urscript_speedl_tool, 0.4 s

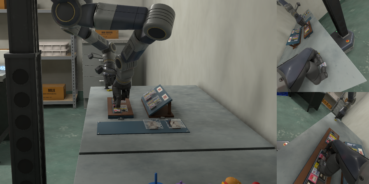R -90 388 1657, -4 100 -1, -17 0 98, 10, tips 18 29 107, 18 65 108, 7 44 66, -10 41 59, -22 41 53. L -171 406 2173, 0 100 0, -10 0 99, 4, tips 18 -32 106, 18 -59 107, 7 -43 74, -10 -40 65, -21 -39 59. Base. Camera 407, 0 19 98, 100 0 0

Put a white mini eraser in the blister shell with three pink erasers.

speedl(in_tool([-0.002, -0.008, -0.032, 0.01, -0.02, 0.06]), a=5) # right
rq_move(227) # right
set_thumb([-0.003, 0.001, 0.001]) # right
set_index([0.000, 0.000, 0.000]) # right
set_middle([0.000, 0.000, 0.011]) # right
set_ring([0.000, 0.000, 0.003]) # right
set_little([0.001, -0.004, 0.011]) # right
speedl(in_tool([-0.001, -0.010, -0.036, 0.00, 0.00, 0.00]), a=5) # left
rq_move(255) # left
set_thumb([0.000, -0.004, 0.001]) # left
set_index([-0.002, 0.005, 0.000]) # left
set_middle([0.000, 0.000, -0.005]) # left
set_ring([0.000, 0.000, -0.009]) # left
set_little([0.003, -0.003, -0.006]) # left
set_base([0.000, 0.000, 0.000])
